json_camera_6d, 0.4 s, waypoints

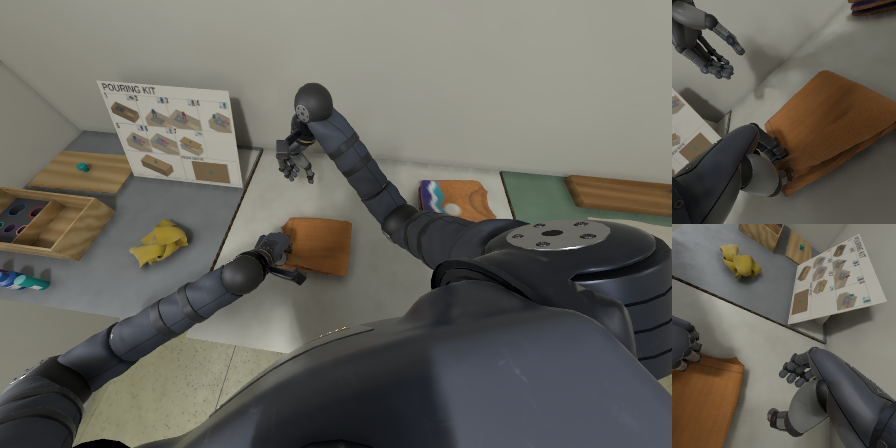R -97 -128 616, 22 58 79, -87 -25 43, 46, tips 15 16 124, 21 78 126, 4 78 125, -13 78 122, -28 80 109. L -144 95 644, 0 45 89, -16 88 -45, 0, tips 15 -40 123, 21 -56 125, 4 -56 125, -12 -51 122, -27 -54 110. Base. Head -25 60. Camera 639, 0 -50 -87
{"right": {"position": [-0.097, -0.128, 0.616], "rotation": [-0.444, 0.778, -0.445, -0.869, -0.251, 0.427], "gripper": 0.046, "thumb": [0.015, 0.016, 0.124], "index": [0.021, 0.078, 0.126], "middle": [0.004, 0.078, 0.125], "ring": [-0.013, 0.078, 0.122], "little": [-0.028, 0.080, 0.109]}, "left": {"position": [-0.144, 0.095, 0.644], "rotation": [0.987, 0.142, -0.077, -0.161, 0.880, -0.447], "gripper": 0.000, "thumb": [0.015, -0.040, 0.123], "index": [0.021, -0.056, 0.125], "middle": [0.004, -0.056, 0.125], "ring": [-0.012, -0.051, 0.122], "little": [-0.027, -0.054, 0.110]}, "base": [0.000, 0.000, 0.000], "head": [-0.437, 1.049]}

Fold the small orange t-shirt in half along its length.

{"right": {"position": [-0.097, -0.128, 0.616], "rotation": [-0.444, 0.778, -0.445, -0.869, -0.251, 0.427], "gripper": 0.046, "thumb": [0.015, 0.017, 0.124], "index": [0.021, 0.077, 0.126], "middle": [0.004, 0.077, 0.125], "ring": [-0.013, 0.078, 0.122], "little": [-0.028, 0.080, 0.109]}, "left": {"position": [-0.145, 0.092, 0.641], "rotation": [0.985, 0.147, -0.086, -0.169, 0.896, -0.411], "gripper": 0.000, "thumb": [0.017, -0.058, 0.116], "index": [0.020, -0.044, 0.121], "middle": [0.005, -0.051, 0.123], "ring": [-0.013, -0.050, 0.122], "little": [-0.027, -0.053, 0.110]}, "base": [0.000, 0.000, 0.001], "head": [-0.436, 1.049]}
